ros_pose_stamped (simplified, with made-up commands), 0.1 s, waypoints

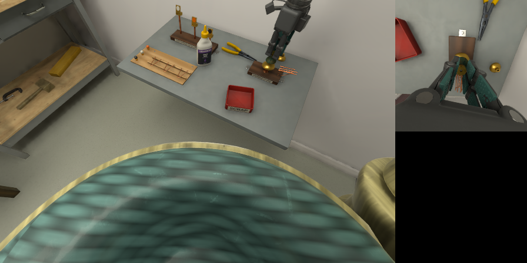R 677 -237 110, 1 -1 -100, 78 -62 1, 18. Base. Camera 114 4 504, 46 4 -89, 8 -100 0
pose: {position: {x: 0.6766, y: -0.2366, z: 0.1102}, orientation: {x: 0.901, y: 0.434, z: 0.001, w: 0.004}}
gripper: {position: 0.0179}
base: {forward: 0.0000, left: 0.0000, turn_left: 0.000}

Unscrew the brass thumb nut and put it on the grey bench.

pose: {position: {x: 0.6773, y: -0.2339, z: 0.1109}, orientation: {x: 0.620, y: 0.784, z: 0.004, w: 0.000}}
gripper: {position: 0.0000}
